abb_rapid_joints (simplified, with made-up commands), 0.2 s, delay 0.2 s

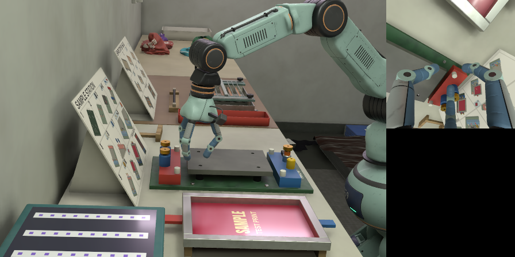R joints -22 32 70 -6 63 21, 559 219 113, 9 0 -100, 99 6 9, 52, tips 0 -34 147, 30 17 146, -30 17 146. Torso joints 208. Base. Camera 628 1444 561, -5 -95 -30, -100 4 5
MoveAbsJ [-22.1,32.3,70.0,-6.3,63.3,21.1], v10, fine, tool0;
g_MoveTo 52.1;
Set_thumb [0.0,-34.0,146.7];
Set_index [29.6,16.6,146.4];
Set_middle [-29.6,17.1,146.5];
Set_torso [208.1];
Set_base [0.0,0.0,0.0];

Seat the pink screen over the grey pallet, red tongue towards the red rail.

MoveAbsJ [-28.3,25.7,83.4,-2.2,52.5,-16.3], v300, fine, tool0;
g_MoveTo 52.3;
Set_thumb [0.0,-34.1,146.7];
Set_index [28.9,17.2,146.3];
Set_middle [-29.8,17.1,146.4];
Set_base [0.1,0.0,0.0];
